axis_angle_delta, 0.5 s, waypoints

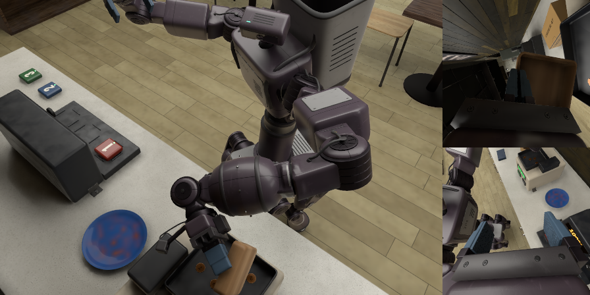R 551 -88 1401, -16 80 -57, 98 20 1, 94. L 588 611 1198, -3 99 -16, -43 -16 -89, 3. Camera 699 842 1879, -27 -59 -76, -91 41 1

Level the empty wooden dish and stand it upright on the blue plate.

left position: 1.3 -2.0 1.6; rotation: -0.68 -0.71 0.16 21.4; gripper: 0.0
